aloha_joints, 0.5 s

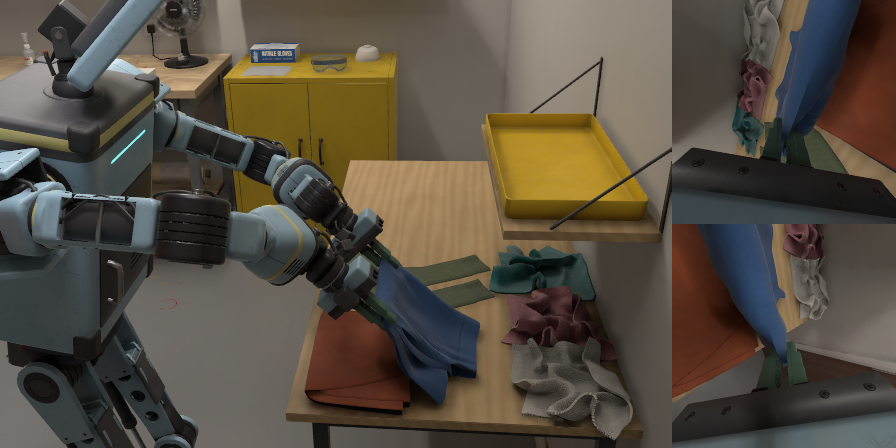R joints 109 20 -124 97 40 -58 14, 590 -99 972, 72 -1 -70, 70 0 72, 10. L joints 68 26 -70 98 20 -77 -23, 589 108 970, 72 0 -70, -70 0 -72, 8. Torso joints 505. Base. Camera 643 -1194 1717, -11 89 -45, 99 11 -4
[1.190, 0.457, -1.224, 1.704, 0.356, -1.350, -0.407, 0.07, 1.895, 0.345, -2.162, 1.688, 0.697, -1.004, 0.253, 0.09, 0.505, 0.000, 0.000, 0.000]

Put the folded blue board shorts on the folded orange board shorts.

[1.125, 0.512, -1.252, 1.868, 0.258, -1.409, -0.324, 0.05, 1.888, 0.365, -2.189, 1.843, 0.581, -1.111, 0.390, 0.05, 0.505, 0.000, 0.000, 0.000]
